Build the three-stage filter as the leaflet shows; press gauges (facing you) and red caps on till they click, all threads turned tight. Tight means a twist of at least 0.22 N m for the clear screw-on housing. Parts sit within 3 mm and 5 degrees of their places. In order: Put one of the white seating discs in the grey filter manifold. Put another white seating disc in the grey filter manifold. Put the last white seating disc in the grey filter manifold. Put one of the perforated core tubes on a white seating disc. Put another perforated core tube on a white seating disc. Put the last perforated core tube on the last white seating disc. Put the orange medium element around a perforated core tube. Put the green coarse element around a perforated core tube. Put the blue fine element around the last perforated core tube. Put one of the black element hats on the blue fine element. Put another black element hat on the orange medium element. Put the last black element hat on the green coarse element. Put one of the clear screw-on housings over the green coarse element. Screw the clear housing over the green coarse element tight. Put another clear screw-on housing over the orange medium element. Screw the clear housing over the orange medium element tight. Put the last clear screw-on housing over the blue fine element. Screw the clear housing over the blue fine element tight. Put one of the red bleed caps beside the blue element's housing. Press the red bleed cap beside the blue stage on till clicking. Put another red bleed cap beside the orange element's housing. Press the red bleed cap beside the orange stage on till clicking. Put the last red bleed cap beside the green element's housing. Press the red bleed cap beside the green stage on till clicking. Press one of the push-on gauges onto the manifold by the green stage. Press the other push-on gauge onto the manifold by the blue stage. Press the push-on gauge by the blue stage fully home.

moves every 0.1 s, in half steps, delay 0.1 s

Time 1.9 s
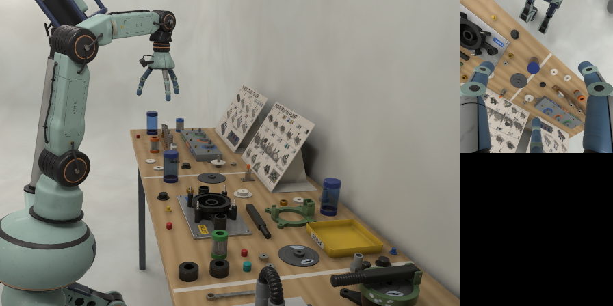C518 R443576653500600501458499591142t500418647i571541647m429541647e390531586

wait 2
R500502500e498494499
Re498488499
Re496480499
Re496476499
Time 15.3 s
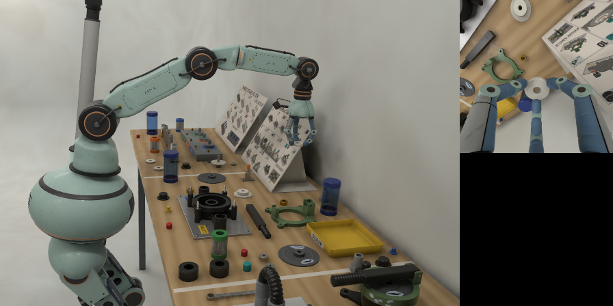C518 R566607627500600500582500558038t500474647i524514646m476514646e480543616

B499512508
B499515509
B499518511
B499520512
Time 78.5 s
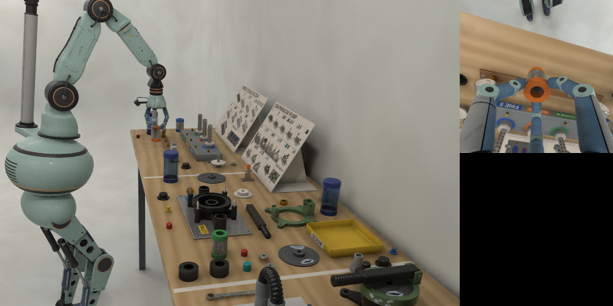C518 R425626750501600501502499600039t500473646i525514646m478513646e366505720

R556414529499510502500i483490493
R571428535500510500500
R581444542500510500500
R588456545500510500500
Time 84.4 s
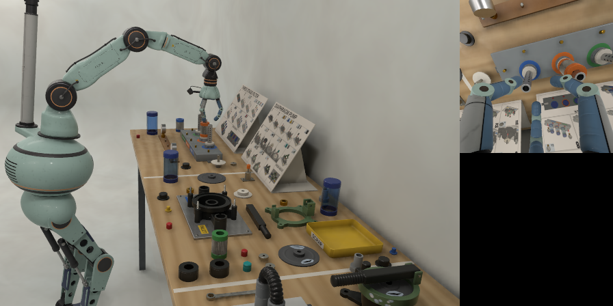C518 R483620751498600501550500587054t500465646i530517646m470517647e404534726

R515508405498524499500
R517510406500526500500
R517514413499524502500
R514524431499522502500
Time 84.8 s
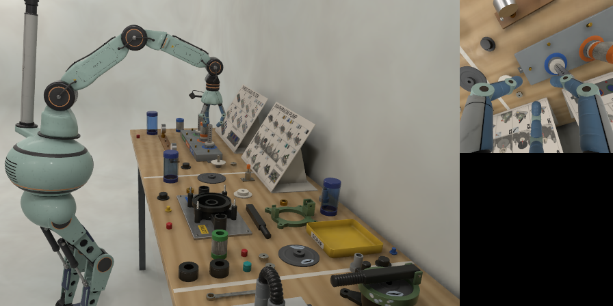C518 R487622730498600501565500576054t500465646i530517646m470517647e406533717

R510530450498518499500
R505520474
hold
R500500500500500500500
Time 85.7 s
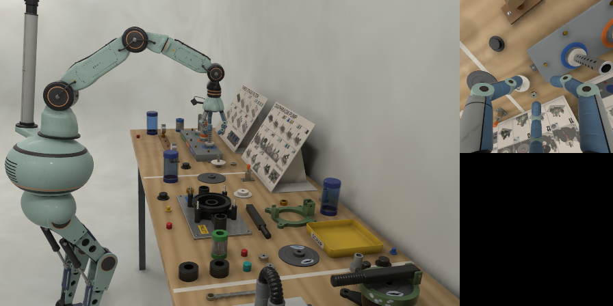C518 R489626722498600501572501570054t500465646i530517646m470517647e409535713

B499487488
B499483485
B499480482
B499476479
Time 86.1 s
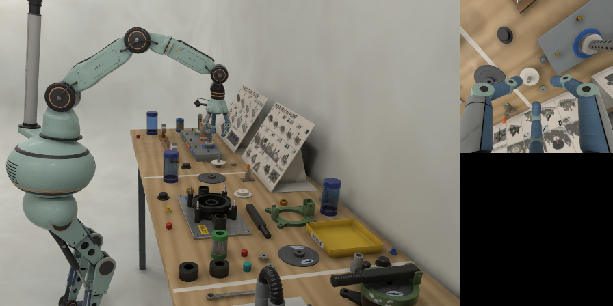C518 R494626710498600501575500567054t500465646i530517646m470517647e414535704

B498473476
B498470474
B498469472
B498466470
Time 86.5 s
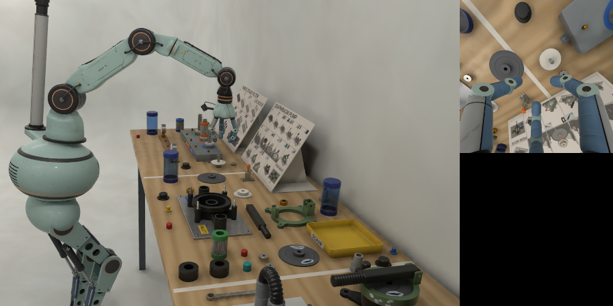C518 R501626691498600501579500562054t500465646i530517646m470517647e419535693

B497464468
B497463467
B497463467
B497462466
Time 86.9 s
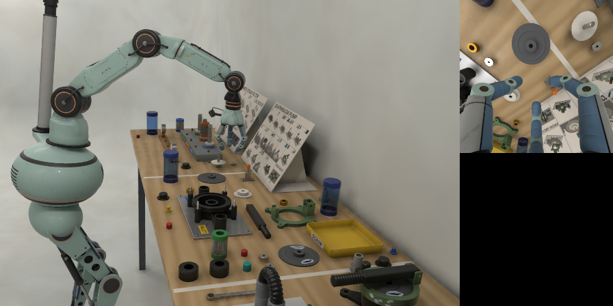C518 R510627659498600502585500552054t500465646i530517646m470517647e430535668

B497462466
B497463467
B497463467
B498464468
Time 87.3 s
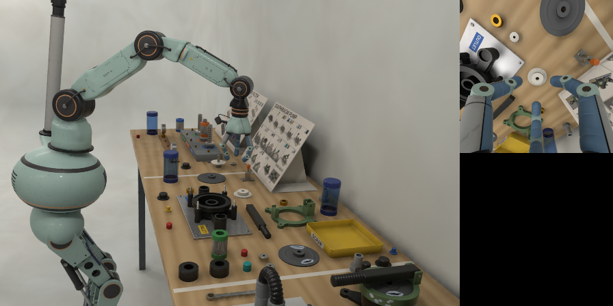C518 R515627629499600502590500543054t500465646i530517646m470517647e436535646

B498465469
B498467471
B498470473
B498472475
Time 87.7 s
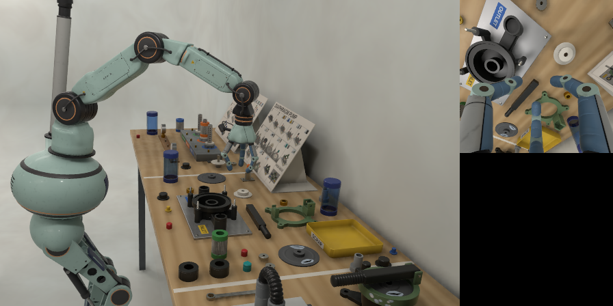C518 R517627602499600502594500535054t500465646i530517646m470517647e440535627

B498475477
B498478480
B499481484
B499485487
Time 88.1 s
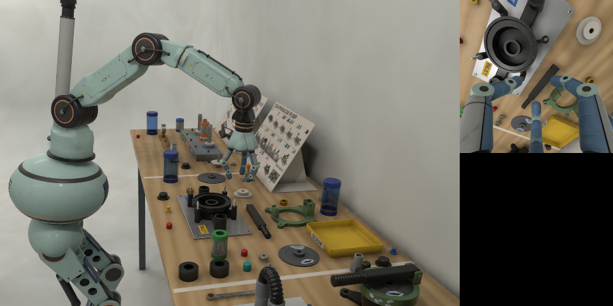C518 R517627584499600502596500529054t500465646i530517646m470517647e441535613

B499489490
B500492493
hold
hold
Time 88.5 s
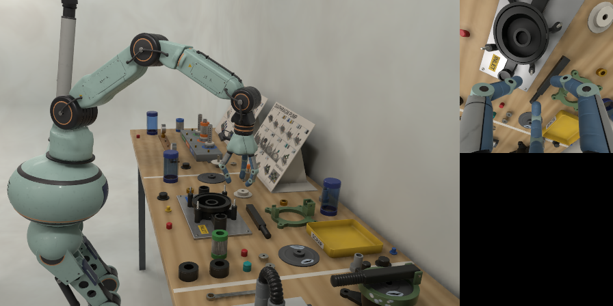C518 R517627577499600502596500527054t500465646i530517646m470517647e442535608

hold
hold
hold
hold
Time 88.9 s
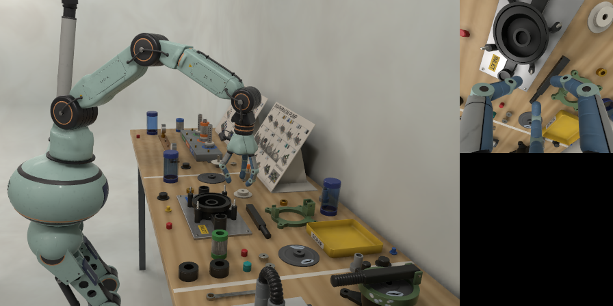C518 R517626578499600502596500527054t500465646i530517646m470517647e442535608

hold
R493500477500506500500
R482500451500514500500
R475500428500522500500
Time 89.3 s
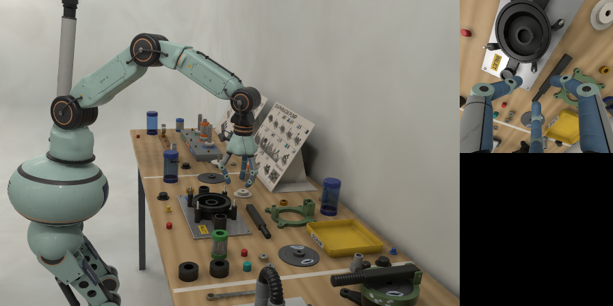C518 R515627573499600502597501523054t500465646i530517646m470517647e441535606

R469498411498526500500
R468498405498526500500
R466500403498528500500
R466502403498528500500
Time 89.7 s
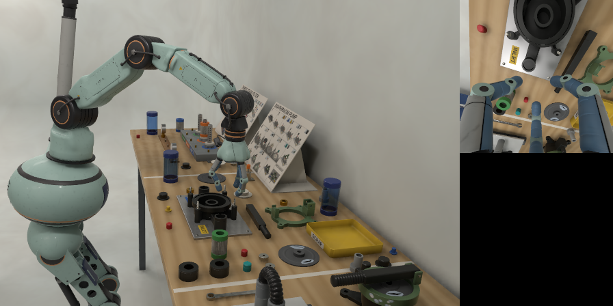C518 R508626553500600502600500503054t500465646i530517646m470517647e439537596

R466504403498528500500
R468510403498528500500
R471518411498528500500
R477534430498524500500
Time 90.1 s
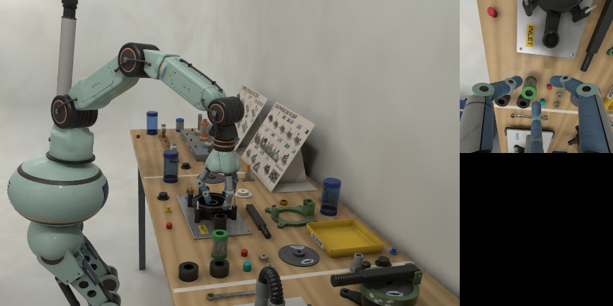C518 R501628532500600501598500481054t500465646i530517646m470517647e437543585

R484544453498518500500
R493536479
R499522494
R500510500
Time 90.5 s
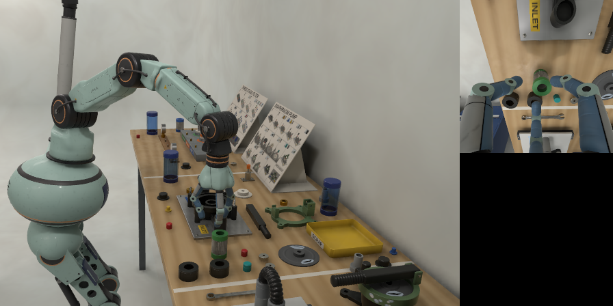C518 R499635526500600501596500473054t500465646i530517646m470517647e437547581

R500504500
hold
hold
hold
R511508489
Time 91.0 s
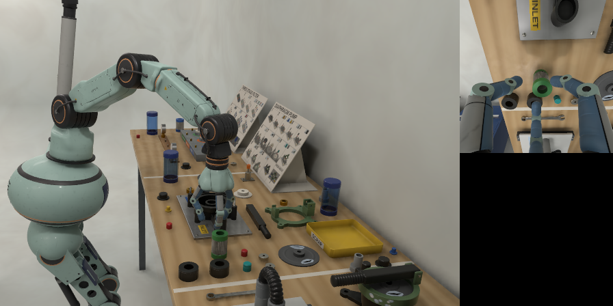C518 R499636526500600500596500474054t500465646i530517646m470517647e437548581

R523518479
R523532479
R516540486
R507532495
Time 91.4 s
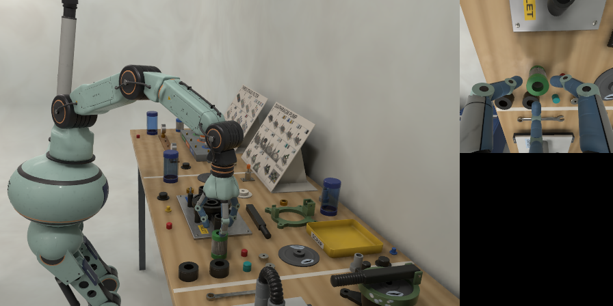C518 R503641522500600500596500474054t500465646i530517646m470517647e440556578

R502520498
R500510500
R500506500
R500502500
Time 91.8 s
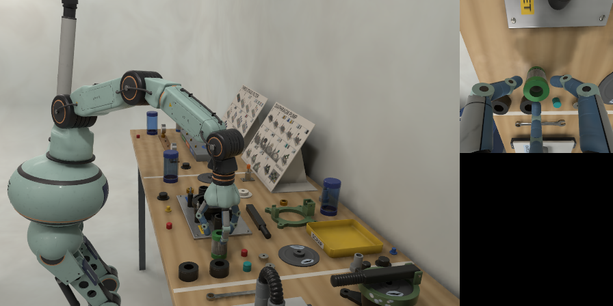C518 R503645521500600500596500474054t500465646i530517646m470517647e441559577

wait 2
Rt500505500i496498500m504498500
hold
Rt500505500i496498500m504498500
Rt500505500i496498500m504497500
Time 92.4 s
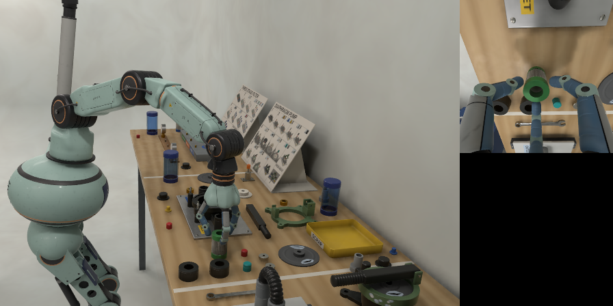C518 R503645521500600500596500474046t500470646i527516646m473516647e441559577

Rt500505500i496498500m504497500
Rt500505500i496498500m504497500
Rt500502499i498499499m503499499
Rt500507497i492495496m509495496
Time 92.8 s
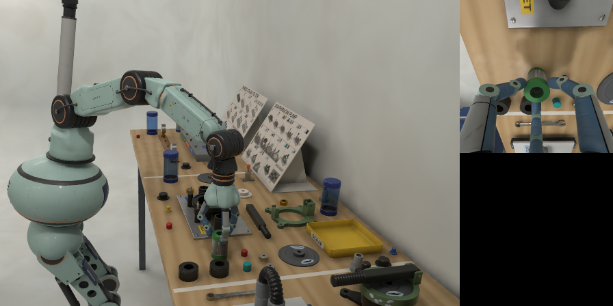C518 R503645521500600500596500474041t500473647i525515647m475514647e441559577

Rt500511495i485491493m515491493
Rt500513495i483490493m516490493
hold
hold
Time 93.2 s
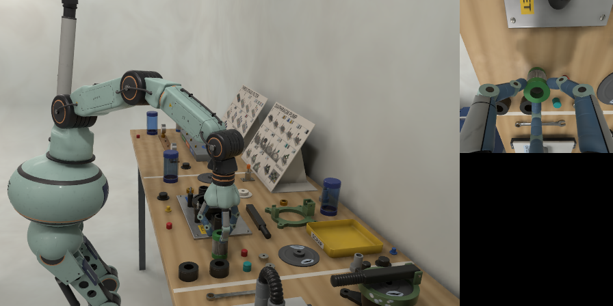C518 R503645521500600500596500474038t500474646i524513646m477514646e441559577

R500476500
R500450500i485492493
R499426504500494500500
R501412510500488502500
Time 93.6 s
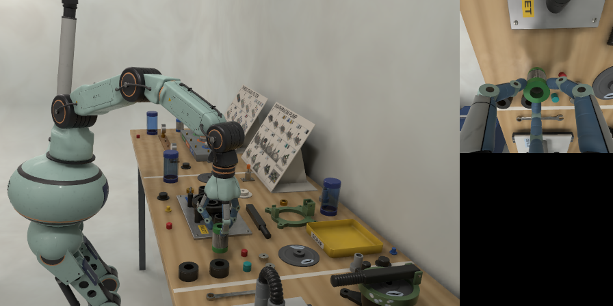C518 R503636522500600500597500475038t500474646i524514646m477513646e439555578

R503406523500484502500
R505410537500484500500
R507420555500484500500
R509436572500484500500
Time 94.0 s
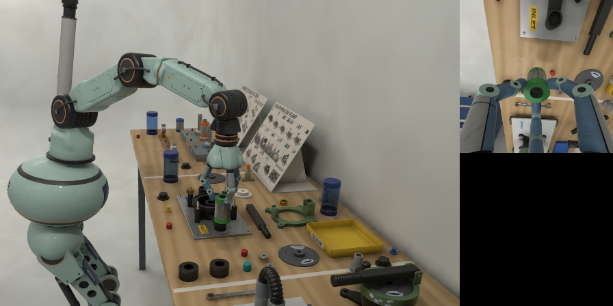C518 R504617530500600499599500487038t500474646i524514646m477513646e437544585

R511454584502482500500
R512470592502482500500
R514486595500484502500
R513496599500484502500
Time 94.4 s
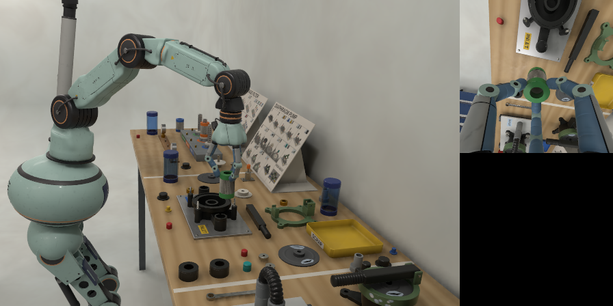C518 R507610549500600499600500500038t500474646i524514646m477513646e435533597

R513502599502482500500
R511506598502482500500
R511508596502484500500
R513508599500484500500
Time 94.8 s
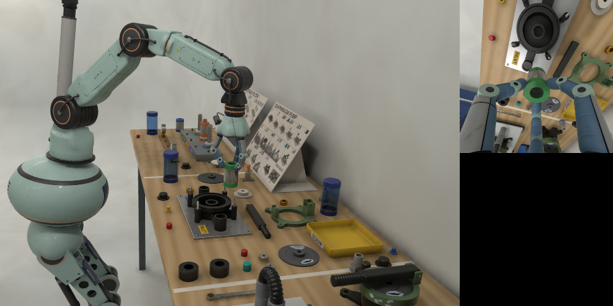C518 R509611568500600500599500512038t500474646i524514646m477513646e434528605

R513508599500484500500
R512508594502484500500
R510508580502486500500
R508506564500488500500
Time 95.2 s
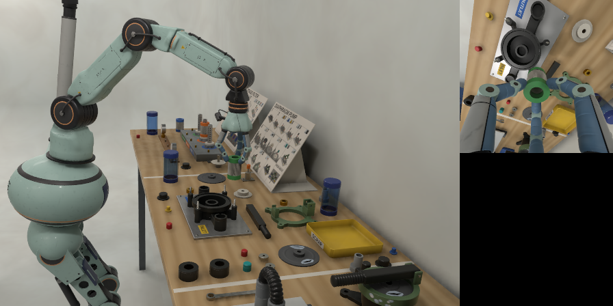C518 R512613591500600500597500525038t500474646i524514646m477513646e434523617

R505502537
R502500512502498500500
hold
hold
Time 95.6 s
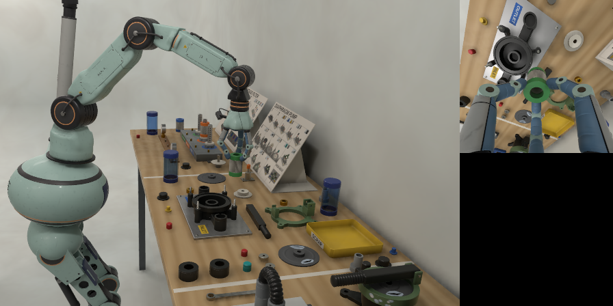C518 R513613596500600500596500528038t500474646i524514646m477513646e434523619

hold
B501502502
B502506507
B503511512
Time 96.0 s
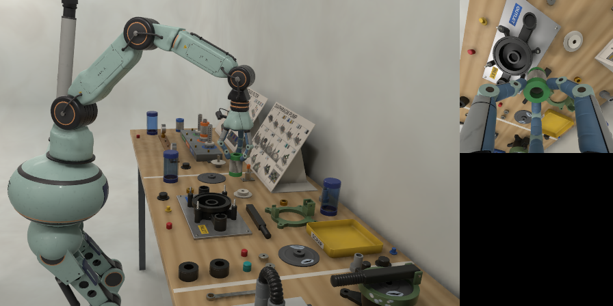C518 R514613598500600500596500528038t500474646i524514646m477513646e434523620

B504516516
B505520520
B506523524
B507527528
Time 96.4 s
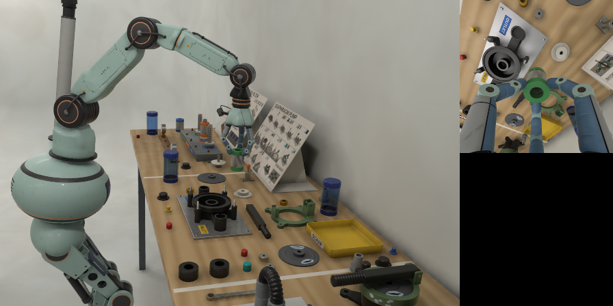C518 R515613612500600500594500533038t500474646i524514646m477513646e434523628

B508530531
B509533534
B509535536
B509536537
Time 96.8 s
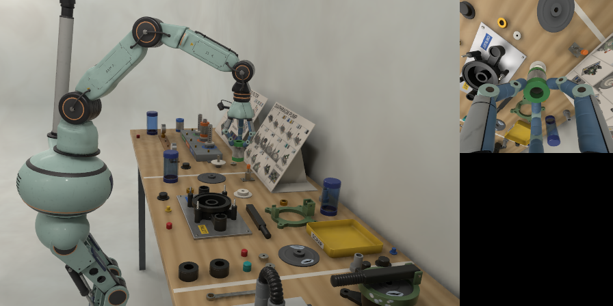C518 R516613643500600500590500543038t500474646i524514646m477513646e434523653

B509537539
B510537539
B510538540
B509538539
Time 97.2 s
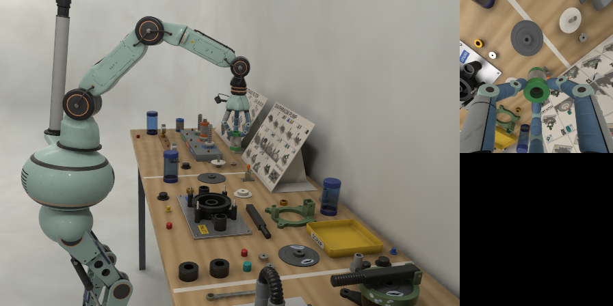C518 R512613677500600500584500554038t500474646i524514646m477513646e430523676

B509537538
B509534535
B509532534
B508530532
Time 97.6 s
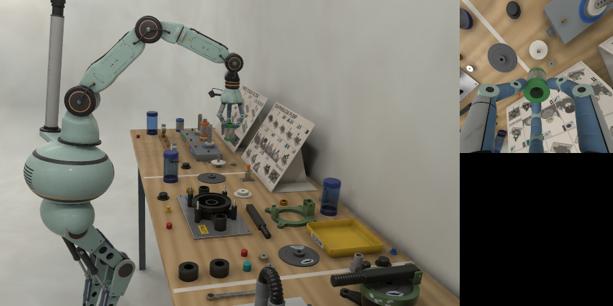C518 R507613704500600500579500562038t500474646i524514646m477513646e425523693

B507526528
B506523524
B505520520
B504515516
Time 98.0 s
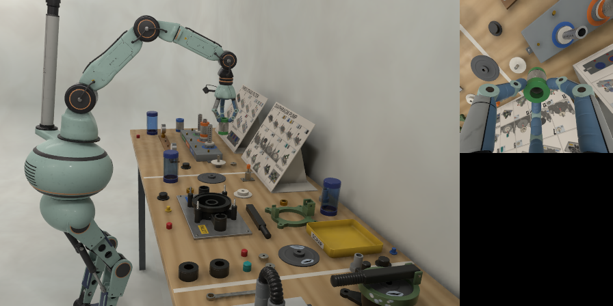C518 R499613728500600500573500568038t500474646i524514646m477513646e418523712

B503511511
B502506506
hold
hold
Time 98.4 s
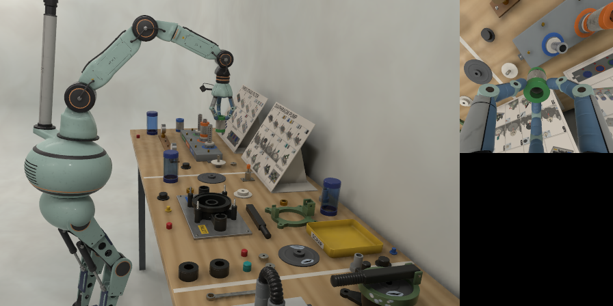C518 R497613734500600500571500570038t500474646i524514646m477513646e417523716

R494482515500494500500
R486462537500488500500
R475458566500484500500
R468464585500482500500
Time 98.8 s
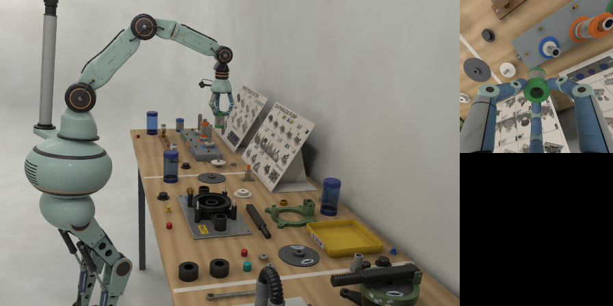C518 R494607741500600500566500575038t500474646i524514646m477513646e414521719

R464472597500480500500
R463478599500478500500
R460484599502478501500
R460486602502478501500
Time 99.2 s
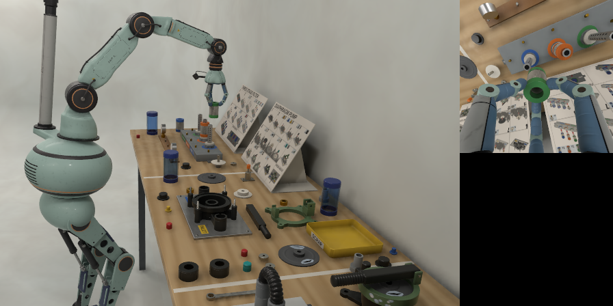C518 R487602760500600499555500584038t500474646i524514646m477513646e410520724

R462488601502478501500
R462490601502478501500
R460492602500478500500
R462498601500478500500
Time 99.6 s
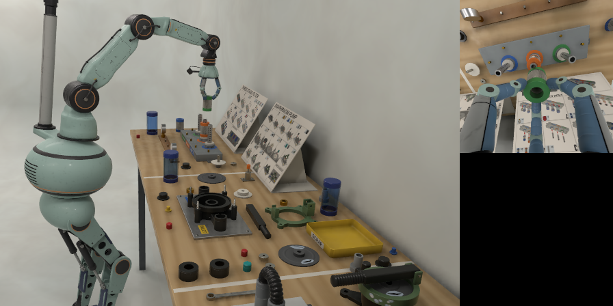C518 R477599785500600500538500592038t500474646i524514646m477513646e407524736

R465508593502480501500
R469518584502482501500
R480528555502488501500
R491532526503492500500i486491494m515490493
